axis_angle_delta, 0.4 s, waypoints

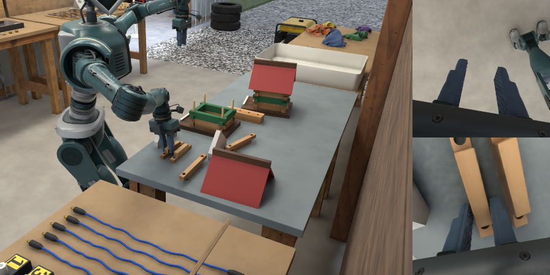R 318 -228 25, 15 -10 -98, 79 -58 18, 23. L 368 376 282, -1 0 -100, -50 -87 0, 35. Base. Camera 364 -1481 736, 7 88 -47, 100 -6 4

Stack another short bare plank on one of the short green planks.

right position: 0.0 0.0 0.7; rotation: 0.08 0.12 -0.99 0.2; gripper: 0.0
left position: 0.0 0.0 0.0
base: 0.0 0.0 0.0
